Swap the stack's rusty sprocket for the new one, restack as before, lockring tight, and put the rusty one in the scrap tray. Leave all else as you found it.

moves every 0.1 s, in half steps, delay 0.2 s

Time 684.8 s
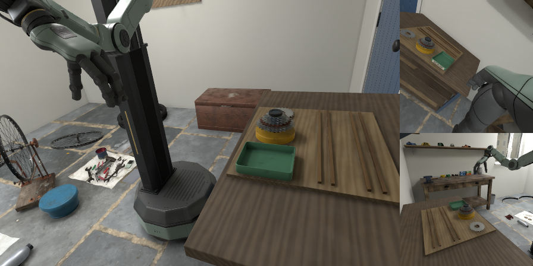C529 R431543385500600500592500461115t519487648i527625649m505626650r484626645e420522468

hold
B504500500
B514500500
B528500500
B539500500
B546500500
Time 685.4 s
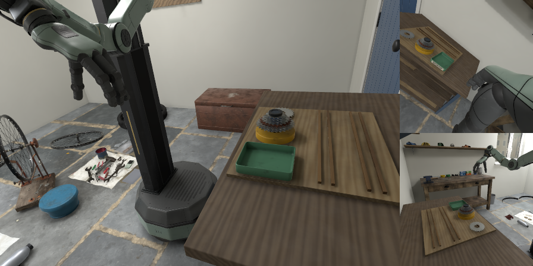C529 R432543384500600500592500461115t519487648i527625649m505626650r484626645e422522467

B550500500
B549500500
B543500500
B533500500
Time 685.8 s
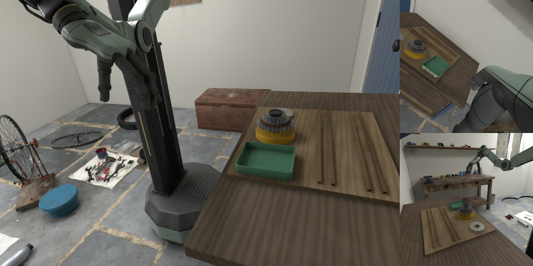C529 R454543375500600500592500461115t519487648i527625649m505626650r484626645e440522459

B521500500
hold
hold
hold
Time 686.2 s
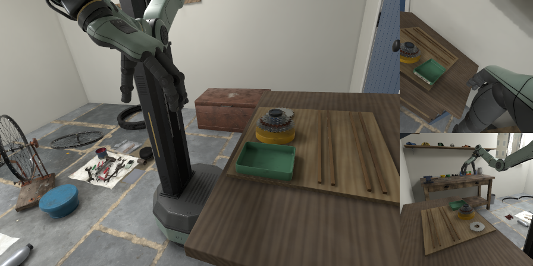C529 R466544370499600500592501461115t519487648i527625649m505626650r484626645e454522453

hold
hold
hold
hold
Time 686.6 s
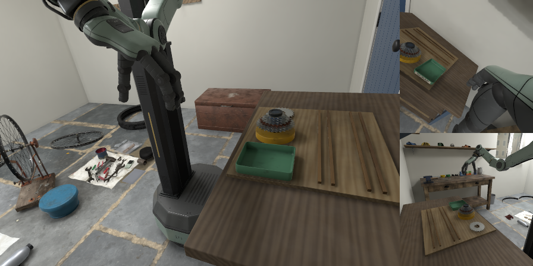C529 R465543371500600500592500461115t519487648i527625649m505626650r484626645e454522453

hold
R498498501
R503488500e500490500
R503474500e500472500
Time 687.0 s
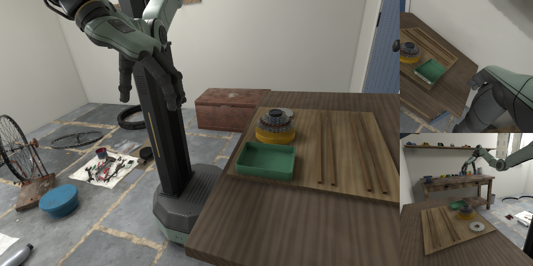C529 R465543371500600500592500461115t519487648i527625649m505626650r484626645e454522453

R500458500e500458500
R498448501e499454498
R498450501e499456498
R500456500e500458500
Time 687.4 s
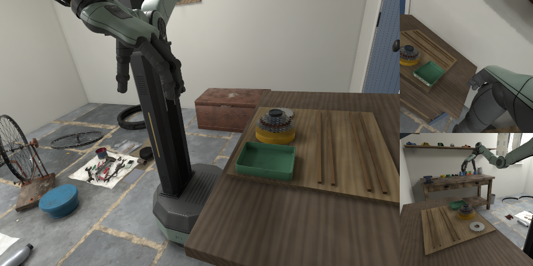C529 R465536370500600500592500461115t519487648i527625649m505626650r484626645e454516453

R502460499e500460500
R501466502e500464500
R501478502e501472504
hold
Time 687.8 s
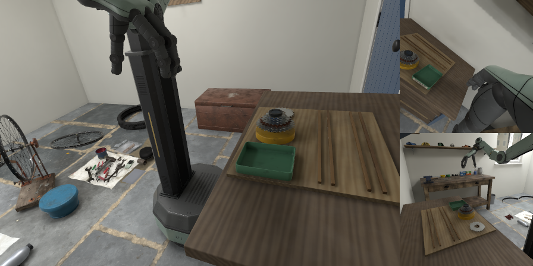C529 R465526370500600500592500461115t519487648i527625649m505626650r484626645e454507453

hold
hold
hold
hold
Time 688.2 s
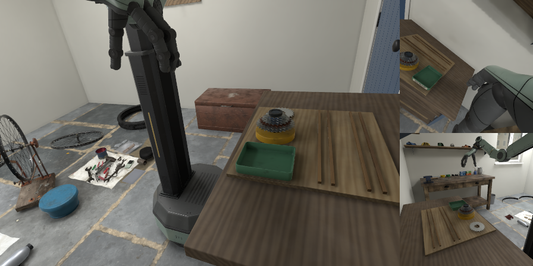C529 R465525371500600500592500461115t519487648i527625649m505626650r484626645e454503453

R498498501
Ri501500500r500492501
Ri502500500m501500500r500462497
Ri503500500m502500500r502429468
Rm503500500r502437444
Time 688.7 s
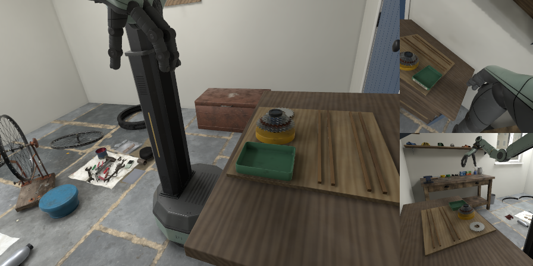C529 R465525370500600500592500461115t519487648i527625649m505626650r484626645e454503453

Rr504468442
Rr501493466
hold
hold
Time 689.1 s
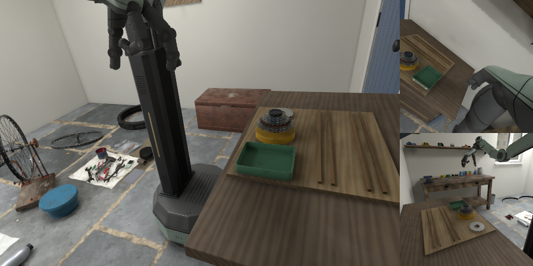C529 R465525370500600500592500461115t519487647i530625649m508626650r486551602e454503453

R517516511500502500500t500503501i500494501m500497500
R536534524500504500500t500506501i500491501m500493500
R554550536500504500500t500509501i500489500m500491500
R565558540500506500500t500510500i500490500m500490500
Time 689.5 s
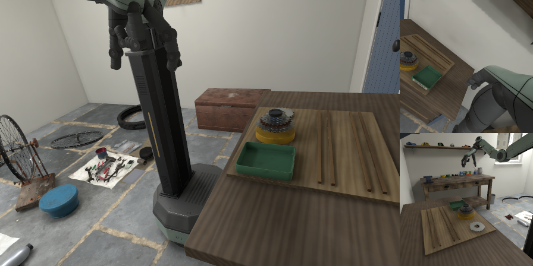C529 R466526371500600500592500460115t519487648i530623650m508625650r486548580e455505454

R567564543500506500500t500510500i500490500m500490500
R566564544500506500500t500511500i500490500m500489500
R566562544502506499500t500511500i500490500m500489500
R567562543502506499500t500511500i500490500m500489500
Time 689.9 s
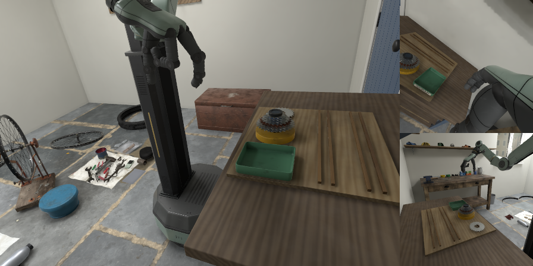C529 R479538380499600499590500457092t520500649i530609650m508613650r486548580e463521463

R569560544500506500500t500511500i500495500m500489500
R571554547500506500500t500509500i500495500m500495500
R575548549502506499500t500503500i500496500m500495500
R577542551502506499500t500502500m500496500
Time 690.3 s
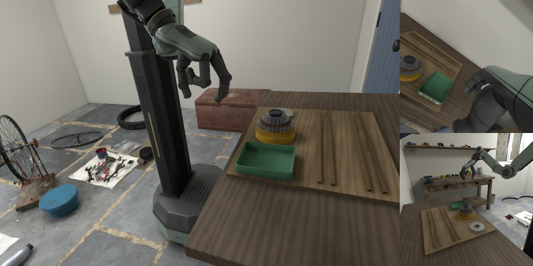C529 R494552389499600500588500452065t520514649i530597650m508598650r486548580e472535476

R579536551500506500500t500502500m500497500r500500499
R581528552500506500500t501513498i500494499m500494498r500500497
R582522554500506500500t500501500i501500500m500499500r501500500
R585518554499506498500m500501500r500500501
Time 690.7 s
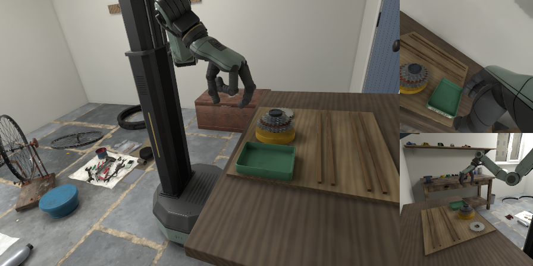C529 R512562401499600500585501448056t520518649i530593650m508593650r486548580e480544488

R585518554500506497500
R581516552502506499500
R566512544500504500500
R548510533500504500500
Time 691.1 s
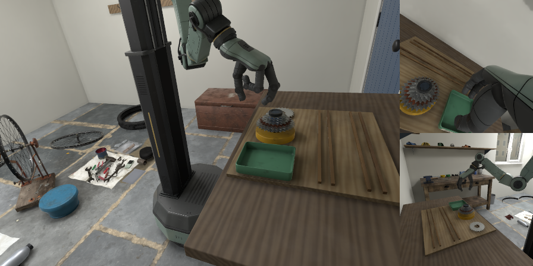C529 R530566413500600500582500443053t520520649i531593650m508592649r486548580e486550500

R527506517
hold
hold
hold
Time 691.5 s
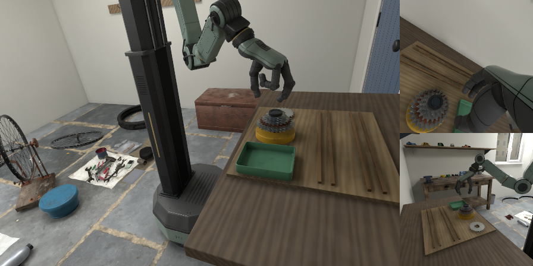C529 R541568420499600500581500441054t520520649i531593650m508593649r486548580e490552505

R505508509500530500500
R511514517500560500500
R512516521500570500500
R512516521500570500500
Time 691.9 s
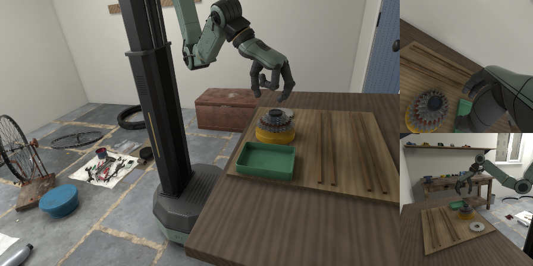C529 R541569420500600500579500438054t520520649i531593650m508593649r486548580e490552508

R511516519500568500500
R511516517498568501500
R511516517498568501500
R513516518500568500500
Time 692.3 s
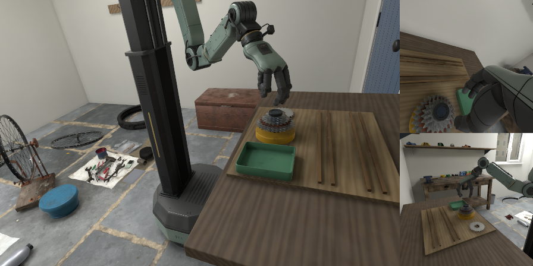C529 R544572424500600501537501407054t520520649i531593650m508593649r486548580e492555517

R513516518500570500500
R513518518501574502500
R513520518501576502500
R510524515501576502500
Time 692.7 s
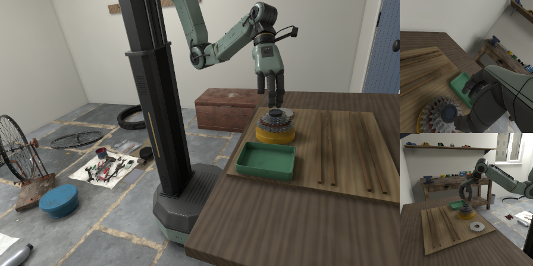C529 R546576428501600500485500401054t520520649i531593650m508593649r486548580e497554518

R508526509501576502500
R504518505501556502500
R501508502501524502500
hold
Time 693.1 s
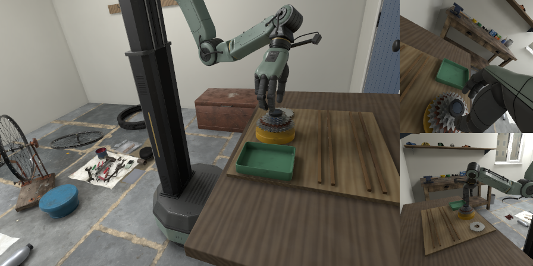C529 R549581432501600499427500431054t520520649i531593650m508593649r486548580e508550513

hold
Rt500501500i500499500
R503506497502504499500t500504500i500496500m500497500
R505512493502508499500t500508500i500492500m500493500
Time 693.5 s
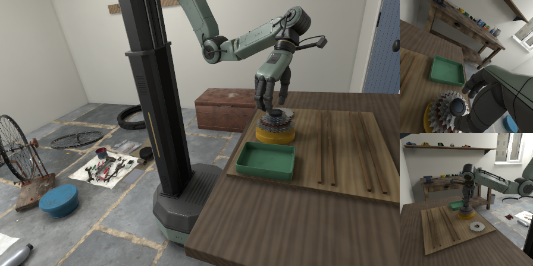C529 R549582432500600499420500440054t520520649i531593650m508593649r486548580e510548511

R505514493500512500500t500510500i500490500m500490500
R502514499500514500500t500511500i500489500m500489500
R500508500500510500500t500510500i500489500m500489500
Rt500510500i500489500m500490500
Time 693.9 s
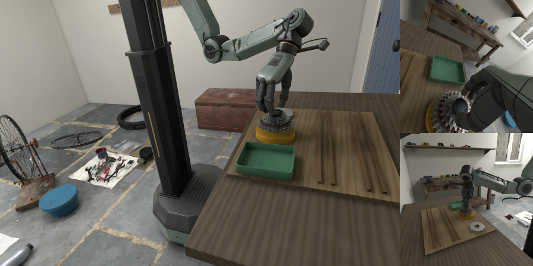C529 R550584431500600500417500444040t520527649i531585650m508586649r486548580e512547509

Rt501505499i499497499m500498499
Rt501507498i499496498m500496498r500500498
Rt501506498m500496498r500500497
R501508502500496500500t501507498i499496499m500495498r500500497
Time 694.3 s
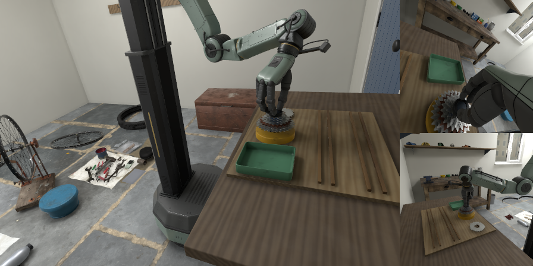C529 R549585431500600500414500448023t519535649i531575650m508579651r486548580e512547508

R501510502500490500500t501508498m500494498r500501497
R501514502503482500500
R503516500503474500500t500510497i499495499m500493498r500501498
R503516500500464500500t500511497r500500498
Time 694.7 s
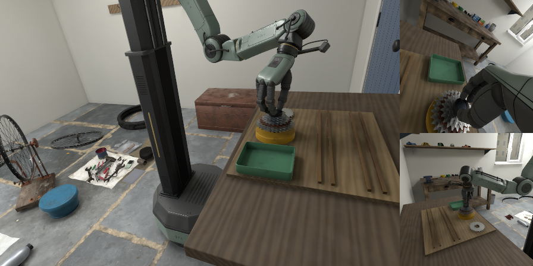C529 R549585431500600499416500446023t520535648i531575649m508579650r486549576e512547509

R504516502500454500500t499513496i500494498
R504516502503448500500t498514496m500493497
R503516500503444500500
R503516500500444500500t497515496i500492498m500492497r500501499
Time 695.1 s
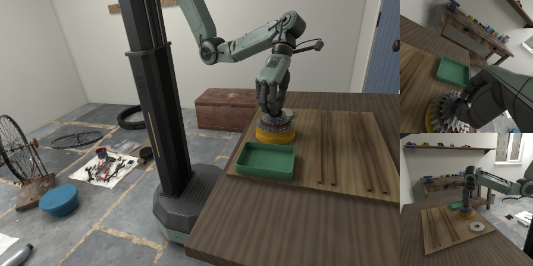C529 R549585431500600499432500427023t524535648i530575649m508578650r486549574e507550514

R504516502500442500500t497517495m500491497r500501498
R504516502501436502500
R503516503501430502500t500518494i499491497m499490496
R500516503502430499500t501520494m499489496r500500499
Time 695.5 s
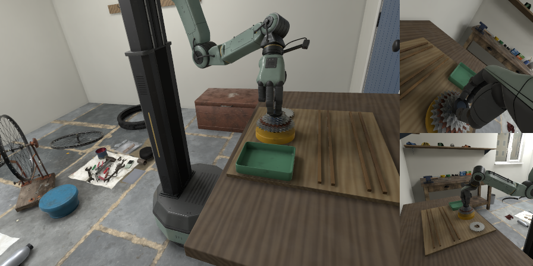C529 R549585431501600499461500408023t523535648i530575649m508579650r486550573e498554520

R500516503502432499500
R500516503500434500500t501522493i499490497
R498514504500434500500t501523493m499488495r500500499
R498514504501434502500
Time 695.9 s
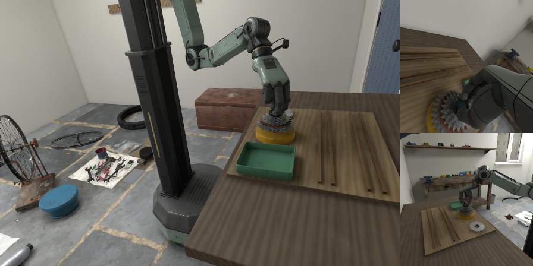C529 R550585431501600500518500402022t521535648i531574649m508579650r486550571e490557524

R500514503501436502500t501524492i498488497m499487495r500501499
R498514504500436500500t502525491i498488496r500501499
R497514503500434500500t502526491i498488496m500486494
R497516503501432502500t502527491i498487496r500500499
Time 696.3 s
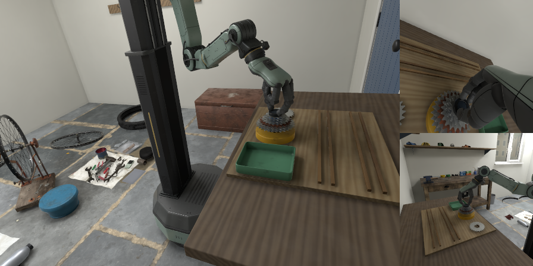C529 R550585431501600500558500418022t521535648i531575649m508579650r486550570e488556522

R498514501501430502500t502528490m500485494
R497514503501426502500
R497516503500420500500t502530489i498486495m500484493r500501499
R496516501498416501500
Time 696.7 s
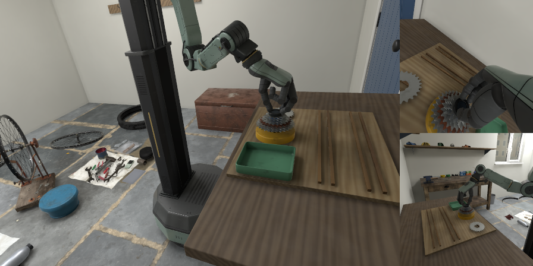C529 R550585431501600500590499456022t521536648i531575650m508579650r486551569e489554513

R497516500500412503500
R497516500501408502500
R497514500500418500500
R497514500500434500500
